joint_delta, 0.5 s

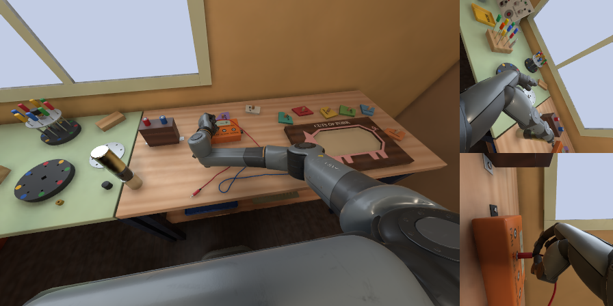R joints 54 20 -80 74 -18 -79 55, 681 -29 87, 53 -64 -56, 85 42 32, 0, tips 17 38 107, 24 52 108, 6 44 67, -13 40 59. L joints -39 31 71 118 -80 69 -115, 322 515 358, 77 -61 -18, -50 -76 41, 96, tips 17 13 122, 29 -106 124, 6 -107 125, -18 -107 121. Torso joints 757. Base. Head -9 53. Camera 123 -11 601, 59 -9 -80, -16 -99 0

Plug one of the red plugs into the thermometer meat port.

R488492490473489516519500t504515492i499486491m500501496r500501499 L501504496499496498503500 B500500500
